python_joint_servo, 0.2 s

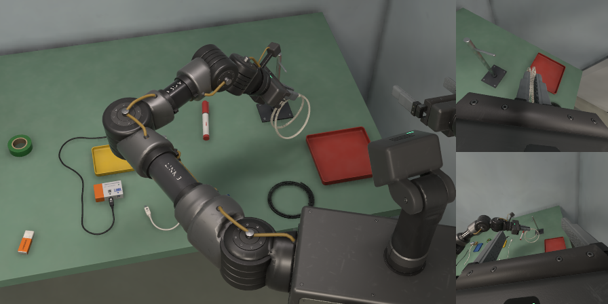R joints 170 15 -122 144 -33 -33 17, 432 -27 1300, 81 52 -26, 50 -85 -15, 110. L joints 89 52 -84 98 -46 4 -93, 652 236 1023, 48 -58 -65, -77 -64 0, 10. Torso joints 705. Camera -670 191 2336, 64 10 -76, 16 -99 1
right.servo_j([2.959, 0.270, -2.135, 2.511, -0.583, -0.575, 0.296])
right.gripper.move(0.110)
left.servo_j([1.553, 0.914, -1.463, 1.703, -0.810, 0.071, -1.627])
left.gripper.move(0.010)
torso.move(0.705)

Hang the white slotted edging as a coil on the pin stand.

right.servo_j([2.959, 0.269, -2.134, 2.510, -0.582, -0.574, 0.296])
left.servo_j([1.633, 0.798, -1.477, 1.518, -0.895, 0.183, -1.695])
left.gripper.move(0.008)
